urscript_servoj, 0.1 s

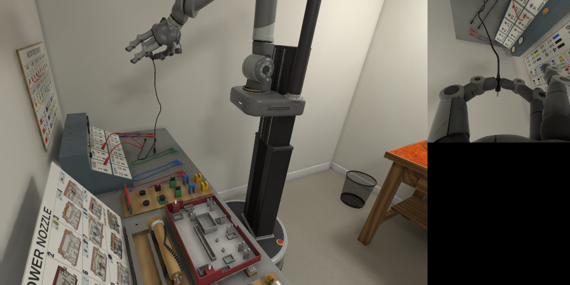R joints -11 -4 6 124 144 -61 -144, 546 -29 513, 46 -51 -72, 83 53 16, 4, tips 0 -15 159, 30 95 176, 0 12 161, -30 95 176. Torso joints 919. Base. Camera 566 1036 609, -26 -87 -43, -96 26 6
servoj([-0.1994, -0.0653, 0.1026, 2.1569, 2.5185, -1.0654, -2.5200])
rq_move(249)
set_thumb([0.000, -0.015, 0.159])
set_index([0.030, 0.095, 0.176])
set_middle([0.000, 0.012, 0.161])
set_ring([-0.030, 0.095, 0.176])
set_torso([0.919])
set_base([0.000, 0.000, 0.0000])

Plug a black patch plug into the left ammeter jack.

rq_move(255)
set_thumb([0.000, -0.010, 0.156])
set_index([0.030, 0.094, 0.176])
set_middle([0.000, 0.005, 0.157])
set_base([0.000, 0.000, 0.0003])
